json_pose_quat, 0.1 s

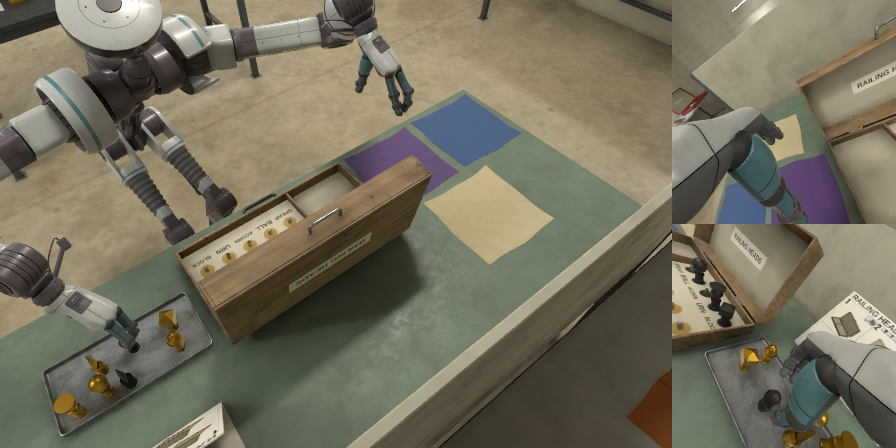R 665 -473 106, 0 0 -100, 95 31 0, 50, tips 21 23 153, 30 93 155, 5 93 155. L 751 369 308, 0 0 -100, -100 0 0, 119, tips 22 14 152, 30 -130 154, 6 -130 154. Base. Camera 1358 -429 1056, -43 43 -79, 74 67 -4
{"right": {"position": [0.665, -0.473, 0.106], "rotation": [0.002, 0.586, 0.810, 0.000], "gripper": 0.050, "thumb": [0.021, 0.023, 0.153], "index": [0.030, 0.093, 0.155], "middle": [0.005, 0.093, 0.155]}, "left": {"position": [0.751, 0.369, 0.308], "rotation": [0.000, 0.707, -0.707, 0.000], "gripper": 0.119, "thumb": [0.022, 0.014, 0.152], "index": [0.030, -0.130, 0.154], "middle": [0.006, -0.130, 0.154]}, "base": [0.000, 0.000, 0.000]}

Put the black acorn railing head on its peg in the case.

{"right": {"position": [0.666, -0.473, 0.105]}}
